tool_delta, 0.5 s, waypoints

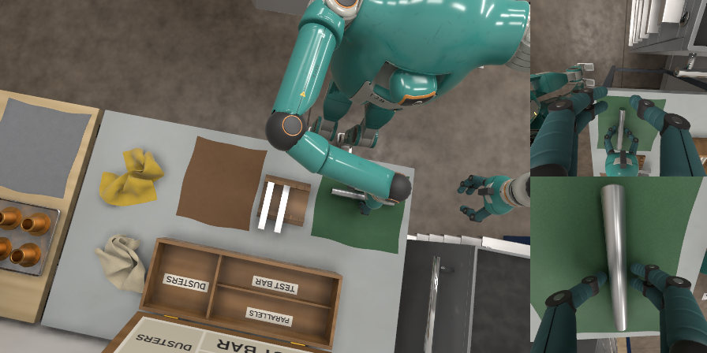R 313 933 94, 0 100 1, 20 -1 98, 32, tips 0 -26 146, 12 24 147, -12 23 147. L 535 778 70, 0 100 0, -19 0 -98, 30, tips 0 24 146, 12 -23 147, -12 -23 147. Base. Camera 1804, 0 99 17, 100 0 0

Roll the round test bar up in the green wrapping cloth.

R505502464501500500499t500501500i500499500m500500500 L467489538500500500501t500500500i500500500m500500500
